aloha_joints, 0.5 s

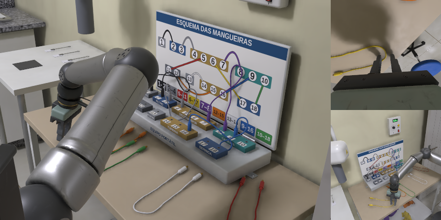R joints 26 65 63 85 -52 55 -33, 644 157 19, 7 25 -97, -97 25 0, 24. Torso joints 457. Base. Camera -427 -232 639, 90 5 -43, 6 -100 1
[0.456, 1.138, 1.100, 1.477, -0.909, 0.965, -0.577, 0.22, 0.457, 0.000, 0.000, 0.000]

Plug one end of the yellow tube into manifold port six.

[0.463, 1.123, 1.111, 1.475, -0.894, 0.980, -0.586, 0.27, 0.457, 0.000, 0.000, 0.000]
